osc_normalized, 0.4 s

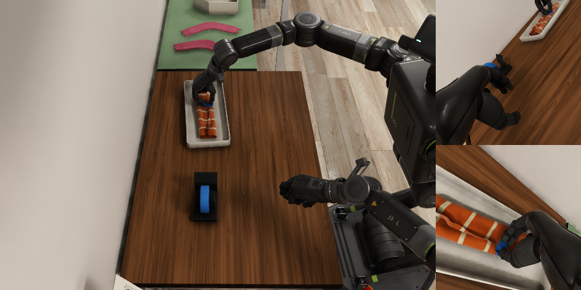R 681 -316 32, -17 2 -99, 98 -10 -17, 10, tips 15 33 125, 23 58 125, 7 59 125, -10 40 66, -21 39 59. L 441 186 103, 22 -15 -96, -83 50 -27, 43, tips 15 -18 124, 24 -75 125, 6 -76 125, -10 -40 66, -22 -39 59. Base. Camera 683 863 1078, -2 -68 -74, -100 5 -1

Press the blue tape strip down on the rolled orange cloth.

[0.006, 0.002, 0.000, -0.001, -0.031, 0.002, 0.62, 0.000, -0.014, -0.002, 0.005, 0.032, 0.010, -0.008, 0.026, 0.002, 0.000, 0.000, 0.000, 0.000, 0.000, 0.000, 0.000, 0.000, 0.000, 0.000, 0.000, 0.000, 0.09, 0.000, 0.000, 0.000, 0.000, 0.000, 0.000, 0.000, 0.000, 0.000, 0.000, 0.000, 0.000, 0.000, 0.000, 0.000, 0.000, 0.000, 0.000]
